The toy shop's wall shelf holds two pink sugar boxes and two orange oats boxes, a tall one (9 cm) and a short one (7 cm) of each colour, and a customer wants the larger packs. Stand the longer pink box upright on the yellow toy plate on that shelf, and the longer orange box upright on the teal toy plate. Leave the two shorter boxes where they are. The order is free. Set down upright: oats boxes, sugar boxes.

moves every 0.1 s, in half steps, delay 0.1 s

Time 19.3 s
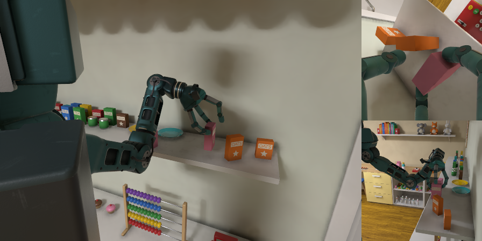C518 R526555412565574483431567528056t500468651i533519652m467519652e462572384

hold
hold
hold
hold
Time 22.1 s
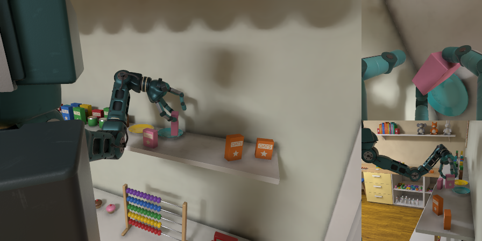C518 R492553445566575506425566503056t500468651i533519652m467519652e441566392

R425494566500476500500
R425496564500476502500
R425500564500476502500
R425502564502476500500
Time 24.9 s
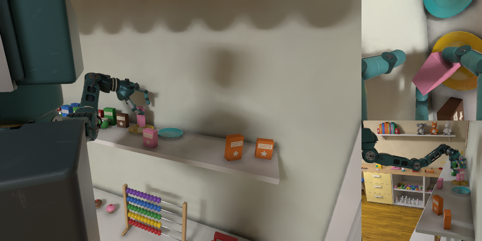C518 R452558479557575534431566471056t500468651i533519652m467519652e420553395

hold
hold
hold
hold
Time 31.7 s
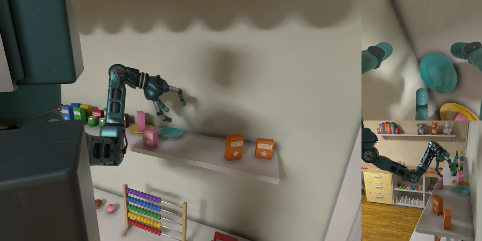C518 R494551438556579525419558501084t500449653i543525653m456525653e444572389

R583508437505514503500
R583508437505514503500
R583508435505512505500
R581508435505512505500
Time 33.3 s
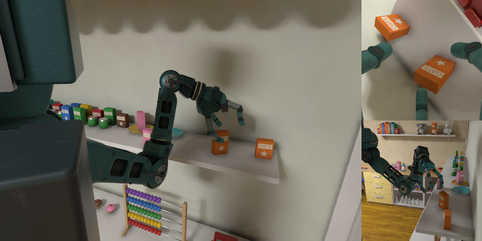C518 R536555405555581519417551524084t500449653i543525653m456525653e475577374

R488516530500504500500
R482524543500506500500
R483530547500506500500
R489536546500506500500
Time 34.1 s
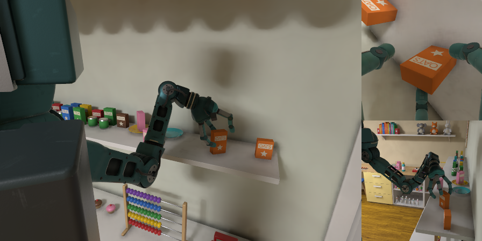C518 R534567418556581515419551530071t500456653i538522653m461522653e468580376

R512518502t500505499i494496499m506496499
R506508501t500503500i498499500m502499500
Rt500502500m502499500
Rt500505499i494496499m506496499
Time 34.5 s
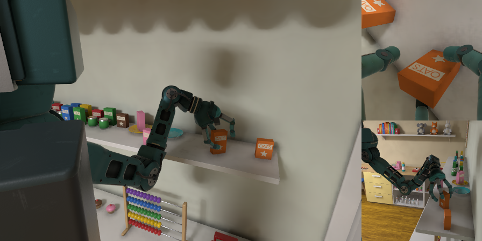C518 R536570419556581515419551530063t500460652i535520652m465520652e469581375

Rt500504500i496498500m504498500
Rt500510500i492495500m508495500
R500500500t500511501i491495501m509495501
Rt500511500i490494500m510494500
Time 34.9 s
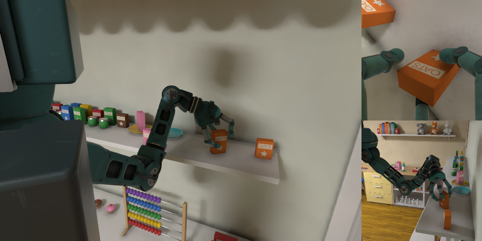C518 R536570418556581516419551530046t500470652i527516653m473516653e469581375

Rt500502500i498499500m502499500
Rt500503499i496498498m505497498
Rt500505497i492496496m509495495
Rt500507497i490494496m511494495
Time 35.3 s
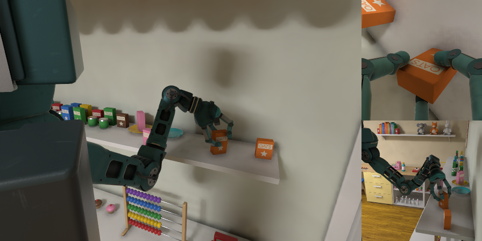C518 R536570419556581516419551530037t500474652i522513652m475514652e469581375

R500494500
R500486500
R500476500
R500468500
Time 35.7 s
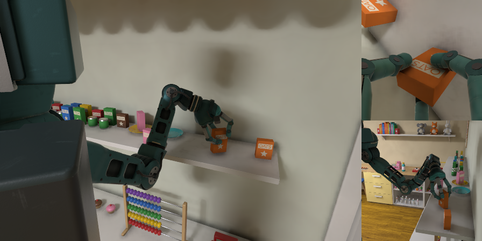C518 R536568419556581516419551530032t500477651i519511651m475514652e469580376

R500466500i495497497
R498472500
R498482498
R500492500i495497498
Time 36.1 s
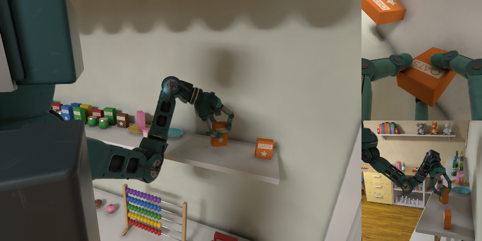C518 R536562419556581516419551530032t500477650i519511650m475514652e470576378

hold
R500498500
hold
R493500507
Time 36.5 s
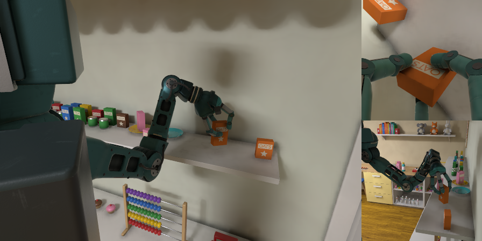C518 R536561419556581516419551530032t500477650i519511650m475514652e470575379

R483500519500498500500
R467498533
R451496550500496500500
R439496562500494500500
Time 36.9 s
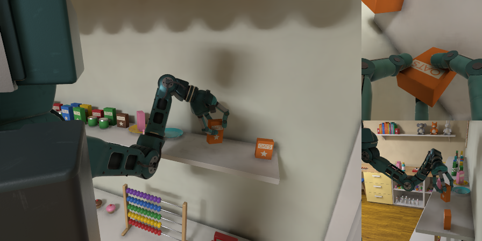C518 R530561425556581517418551528032t500477650i519511650m475514652e466573382

R431496567500494498500
R430496569500492498500
R428496570500492500500
R427496568500492500500
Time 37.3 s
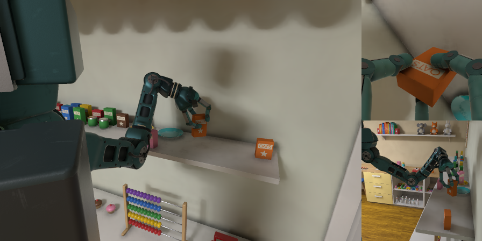C518 R515560440556581519418551524032t500477650i519511650m475514652e456569388

R427496568500492500500
R427500566500492500500
R427506566500492500500
R434512559500492500500
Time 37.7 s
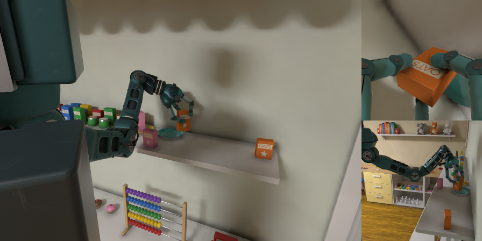C518 R499560455555581522417552519032t500477650i519511650m475514652e446563393

R443516549500492500500
R455516537500494500500
R468512527
R480508517502496500500
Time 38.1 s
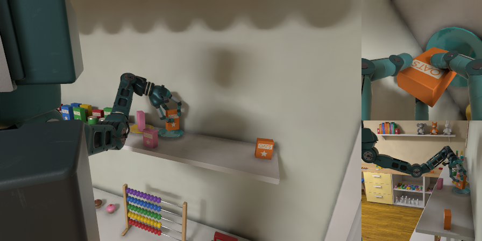C518 R490563463555581523416552516032t500477650i519511650m475514652e441559395

hold
hold
R502500500500500502500
hold
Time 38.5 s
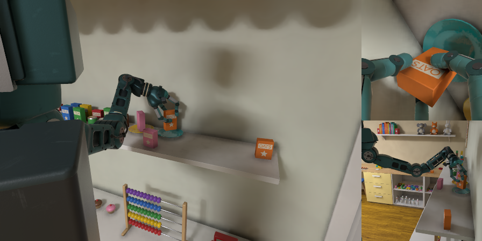C518 R488564464554580525416552515032t500477650i519511650m475514652e440559395

R500500500
R500506498
R500516498
R500522500
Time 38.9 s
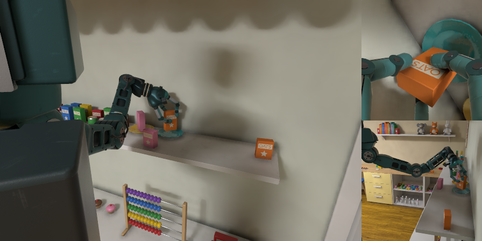C518 R488565464554581525416552515032t500477650i519511650m475514652e440560395

R500520500
R500516500
R500512500
R500508500
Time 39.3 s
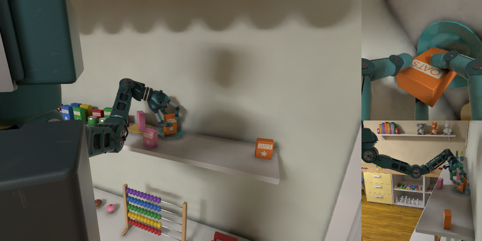C518 R488569464554581525416552515032t500477650i519511650m475514652e440562394

hold
hold
hold
Rt500501500i497498499m509495497
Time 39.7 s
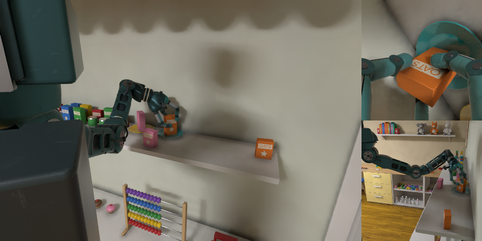C518 R488570464554581525416552515032t500477650i519511650m475514652e440562394

Rt500494501i504502501m502499499
Rt500486502i512507502m493504500
Rt500484501i515508502m491505500
Rt500487501i514508501m490506500
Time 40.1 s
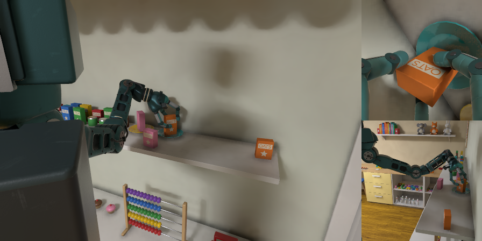C518 R488569464554581525416552515045t500468652i525515652m472516652e440562394

Rt500495500i507504500m495503500
Ri502501500
hold
R496494499t500494500i505503500m495503500
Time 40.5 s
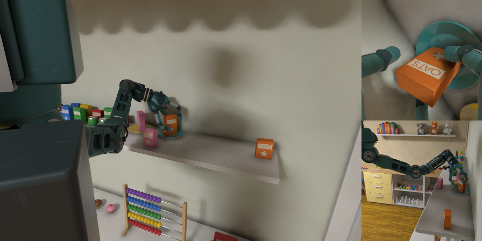C518 R488570464554581525416552515063t500460652i535520652m465520652e440562394

R489486496t500489500i509505500m491505500
R481472493
R474462488
R467450485
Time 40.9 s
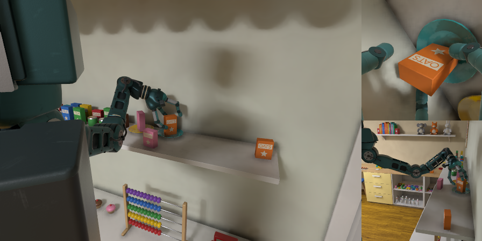C518 R485564463554581525416552515082t500450652i543525652m457525652e438561394

R463442481
R459436480
R459438480
R463444483
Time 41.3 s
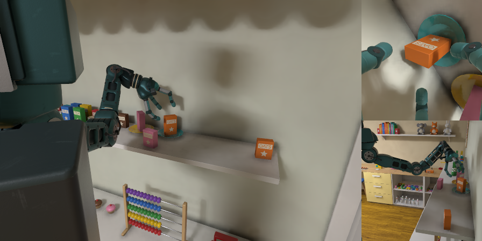C518 R476551459554581525416552515084t500449652i543525652m457525652e433556396

R472458488
R483474493
hold
R500498500
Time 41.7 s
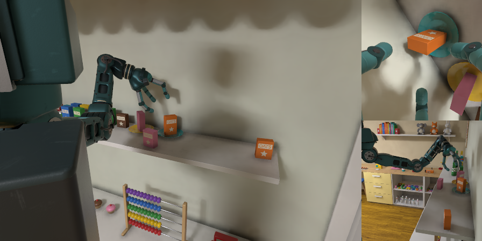C518 R472545457554581525416552515084t500449652i543525652m457525652e430553397

hold
hold
hold
hold
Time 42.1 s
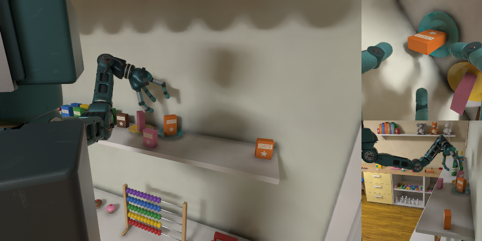C518 R472545457554581525416552515084t500449652i543525652m457525652e430553397

hold
hold
hold
hold
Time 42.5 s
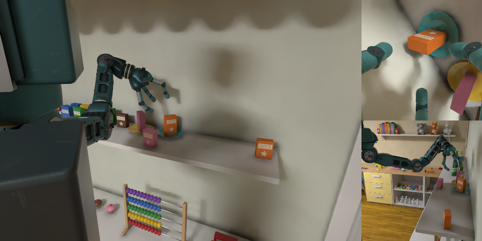C518 R472545457554581525416552515084t500449652i543525652m457525652e430553397

hold
hold
hold
hold
